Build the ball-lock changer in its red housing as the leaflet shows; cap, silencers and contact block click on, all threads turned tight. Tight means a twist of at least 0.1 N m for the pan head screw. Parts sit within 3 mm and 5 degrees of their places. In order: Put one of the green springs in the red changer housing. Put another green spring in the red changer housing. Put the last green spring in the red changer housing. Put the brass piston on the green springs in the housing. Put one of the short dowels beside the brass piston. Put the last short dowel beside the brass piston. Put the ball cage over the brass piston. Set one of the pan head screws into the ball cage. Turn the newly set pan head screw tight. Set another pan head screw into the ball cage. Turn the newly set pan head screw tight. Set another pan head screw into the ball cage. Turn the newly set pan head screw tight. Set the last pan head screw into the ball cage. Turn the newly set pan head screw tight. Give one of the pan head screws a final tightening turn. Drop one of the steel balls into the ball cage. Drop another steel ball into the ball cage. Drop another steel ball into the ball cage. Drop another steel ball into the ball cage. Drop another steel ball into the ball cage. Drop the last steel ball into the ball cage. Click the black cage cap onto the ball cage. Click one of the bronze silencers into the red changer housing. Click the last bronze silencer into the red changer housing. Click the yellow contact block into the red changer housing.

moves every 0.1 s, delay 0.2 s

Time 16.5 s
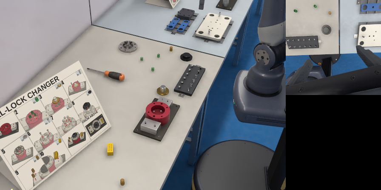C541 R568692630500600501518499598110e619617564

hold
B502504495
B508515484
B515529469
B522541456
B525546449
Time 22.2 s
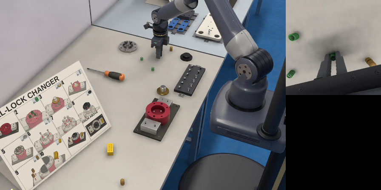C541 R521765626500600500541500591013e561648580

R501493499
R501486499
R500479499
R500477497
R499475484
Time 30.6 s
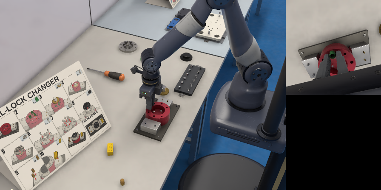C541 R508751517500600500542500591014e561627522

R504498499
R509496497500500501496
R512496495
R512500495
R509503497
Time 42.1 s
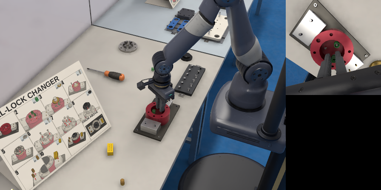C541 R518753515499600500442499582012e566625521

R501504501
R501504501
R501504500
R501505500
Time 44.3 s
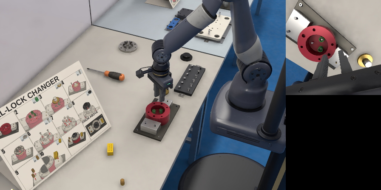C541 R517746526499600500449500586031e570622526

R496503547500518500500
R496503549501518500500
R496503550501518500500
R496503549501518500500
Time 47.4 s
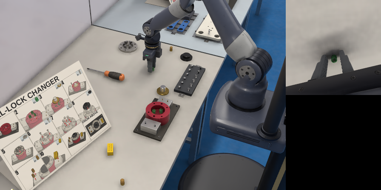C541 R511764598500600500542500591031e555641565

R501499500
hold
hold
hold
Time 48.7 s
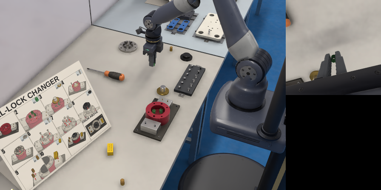C541 R512750588500600501546499589013e562632555

R503496455500518500500
R504496451500517500500
R504497450500517500500
R504497449499518500500
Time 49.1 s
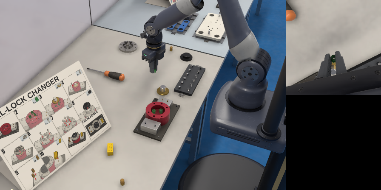C541 R512749572500600501568499574013e564628547

R503497449499518500500
R503497450500517501500
R503496450500517501500
R504496450499518500500
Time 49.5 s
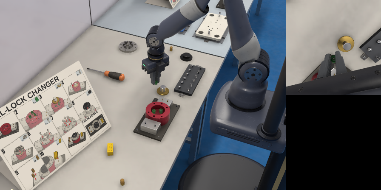C541 R514748550500600501585500553013e567625536

R503497454499518500500
R502498461499518500500
R502499468499517500500
R502501473499514500500
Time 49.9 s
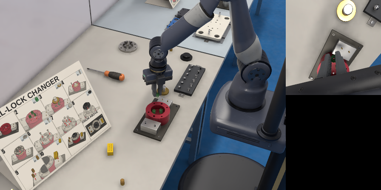C541 R515746528499600501596500530013e569623527

R502507472500509500500
R502512472
R501511483
R501506495
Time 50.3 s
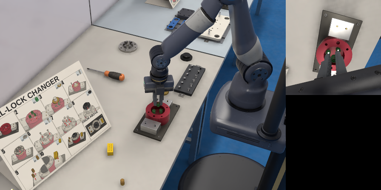C541 R515747515500600501600500509013e568623521

hold
hold
hold
hold
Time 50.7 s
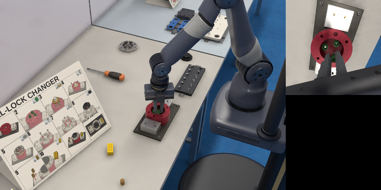C541 R515751510500600501600500509013e566625519

hold
R500500502
hold
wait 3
R501501500
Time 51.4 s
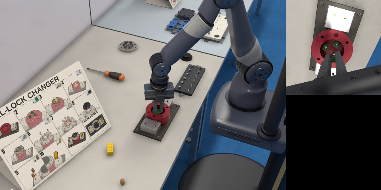C541 R515751510500600500600500509013e566625519

R501502500
R501503501
R501504501
R501505501
R501505500
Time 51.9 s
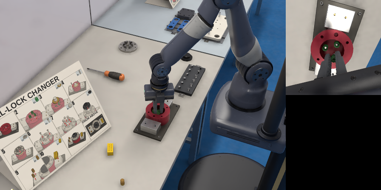C541 R515752510500600501600500509013e565625519

R501505500
R501504501
R501504501
R501504501
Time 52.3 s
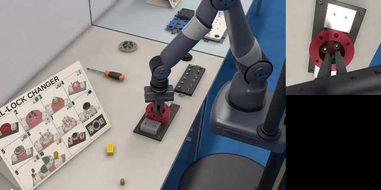C541 R515754510500600501600500509013e563626518

R501505500
hold
R500501501
hold
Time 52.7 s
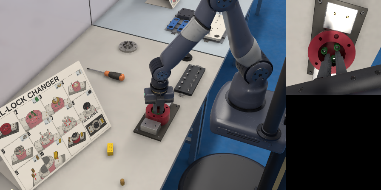C541 R515756510500600500600500509013e561627518

hold
hold
R501499500499500501510
R501499500499500500504
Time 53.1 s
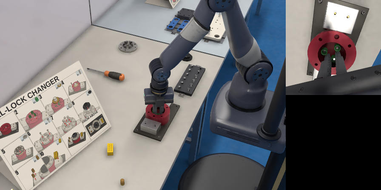C541 R515757510500600500600500509013e561627518

R501494501500500500500
R501483501
R502477508500499500529
R504478523500498500500
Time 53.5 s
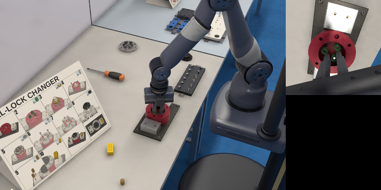C541 R515755510499600500600501509017e562627519

R506485533500494500500
R506494535500488500500
R506501537500484500500
R507504544500482500500
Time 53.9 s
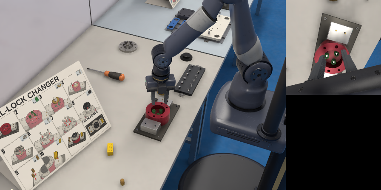C541 R517747520499600500599501516044e570623523

R508505549500482500500
R507506548501482500500
R506507543501483500500
R506508538501486500500
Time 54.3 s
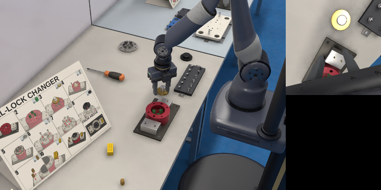C541 R520749540499600499591501541046e570623531

R505511531501490500500
R504514523
R502512514500499500500
R501505507
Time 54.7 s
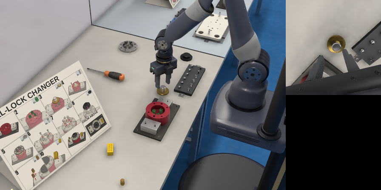C541 R522753555499600500582501558046e568624539

hold
hold
hold
hold
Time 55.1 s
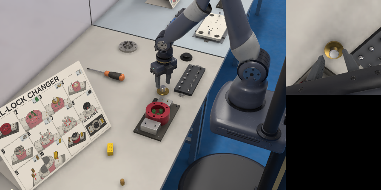C541 R522756558499600500582501558046e565626542

hold
R500500499
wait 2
R501499500
hold
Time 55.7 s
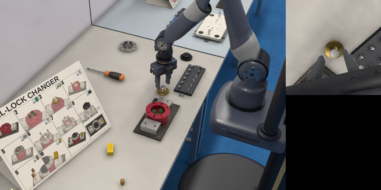C541 R522756557499600500582501558046e565626542

R501501500
R502506501
R502512502
R502514502
R501513501
R501507500
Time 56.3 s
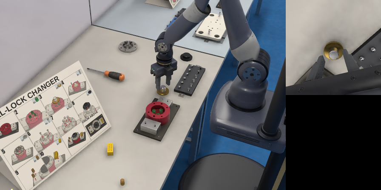C541 R523758557499600500582501558046e563627543

hold
hold
R500500500500500500474
hold
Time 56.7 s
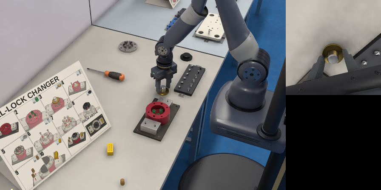C541 R523762558499600500582500558046e561629544

hold
hold
hold
hold
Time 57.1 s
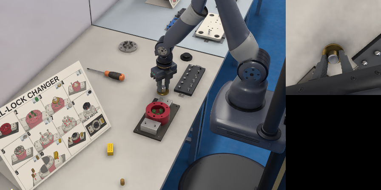C541 R523762558499600500582500558025e560629544

R501499500500500500495
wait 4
R500483501
R500467498
R499465487
R497471474
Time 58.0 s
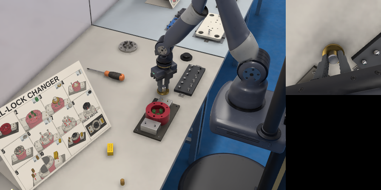C541 R523760558500600500582500558024e562628543

R494480463
R493486456
R493490453
R493492453
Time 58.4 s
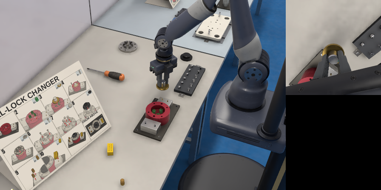C541 R521747547499600500582500558024e572622535

R492494452
R493496453
R494503460500500500500
R495509470
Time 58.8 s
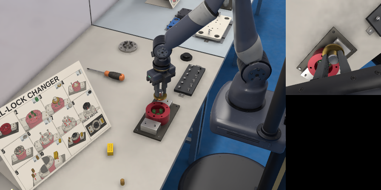C541 R518744527499600500582500558024e573621526

R498509484
R499505495
R501502500
hold
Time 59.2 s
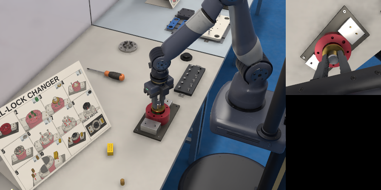C541 R515747513500600501582500558024e569623521

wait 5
R501499501
hold
hold
hold
hold
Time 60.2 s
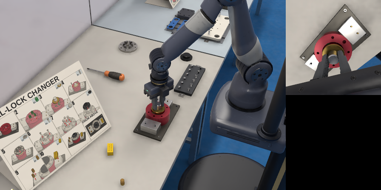C541 R515748513500600500582500558024e568623521

R501500501
R501501500
R501503500
R501503500
R501503501
R501504501
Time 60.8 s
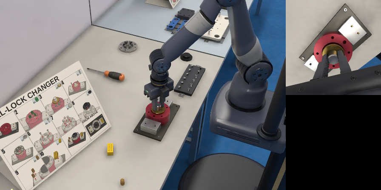C541 R515749513500600500582500558024e567624521

R501504501
hold
R501500500
hold
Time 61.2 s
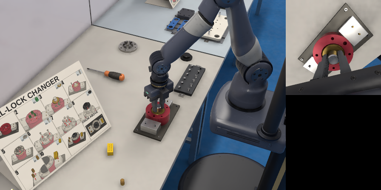C541 R515751513500600500582500558024e566625520

hold
R501500501500500500510
R501500501500500500508
hold
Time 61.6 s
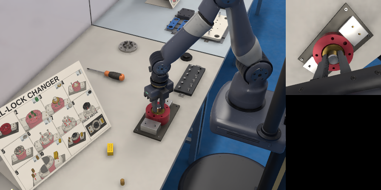C541 R515751513499600500582500558024e566625520

hold
R501498500
R501489500
R502480503
R510479514
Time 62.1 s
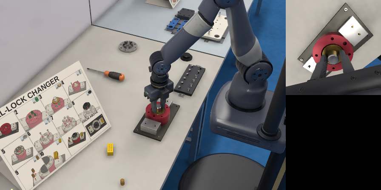C541 R515751513500600500582500558032e566625520

R518482527499500500490
R525491537499496500500
R529499541500492500500
R530504543501492500500
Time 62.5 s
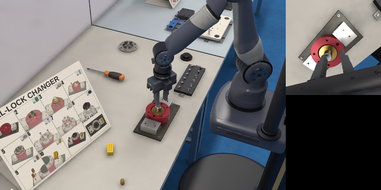C541 R519743519499600500582501558030e575620524

R530506543501493500500
R530506543500494500500
R530506543500494499500
R530506544501494499500
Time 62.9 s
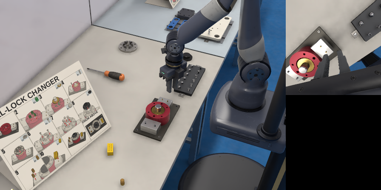C541 R532744537499600500575501566022e583618530

R529507543501494500500
R529507543501494500500
R529507544501494500500
R529507543501494500500
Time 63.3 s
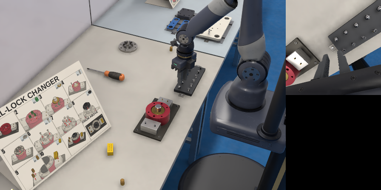C541 R545746555499600500569501573022e587617536

R529507543501494499500
R529509543501493499500
R527512541501494499500
R520514530501496500500
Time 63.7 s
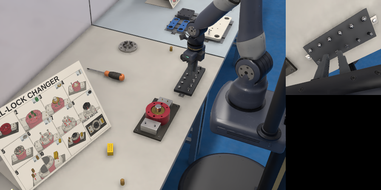C541 R557749574499600500562501578022e589618544

R512514518
R506509509
hold
hold
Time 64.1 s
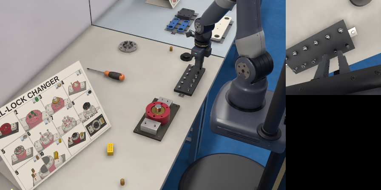C541 R566755587499600500557500582022e588621555

hold
hold
hold
R499501499
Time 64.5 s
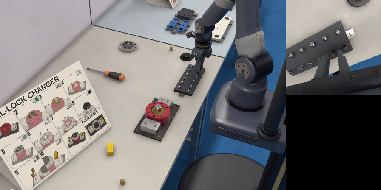C541 R567756588499600501557500582022e588622556

hold
hold
hold
R501510500
R501518500500500500478
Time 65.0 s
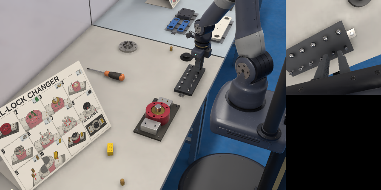C541 R566756587499600501557500582022e587622556

R500514500
hold
hold
hold
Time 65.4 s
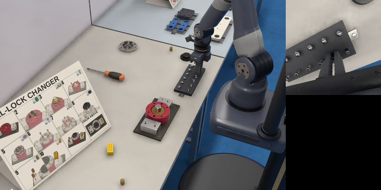C541 R566761588500600501557500582007e584624561

hold
R501486500
R500470499
R498459496
R494457490
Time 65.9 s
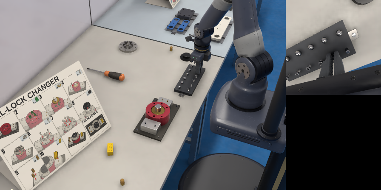C541 R566759588500600501557500582007e586623559

R486463478499499499500
R478472466499498499500
R472484459500497500500
R471494456499497501500
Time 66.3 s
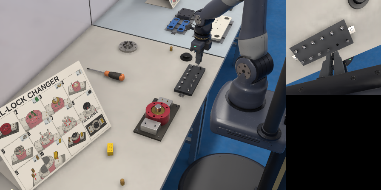C541 R563742582500600501557499582007e595617542

R471499455499497501500
R470500455499497500500
R470500455499497500500
R469500454499497500500
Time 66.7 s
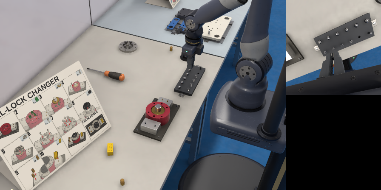C541 R551737564500600501553499585007e597615533

R469500454499497501500
R470501454499497501500
R470501454
R470500455499498500500
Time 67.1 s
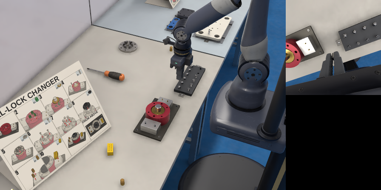C541 R537737544500600501549499587007e592616530

R469500454499497500500
R469501454499496501500
R470506455499497501500
R472511457499497500500
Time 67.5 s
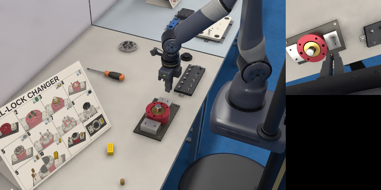C541 R524737525500600501546499589007e583618526

R478520467
R485527478
R493522489
R499511497
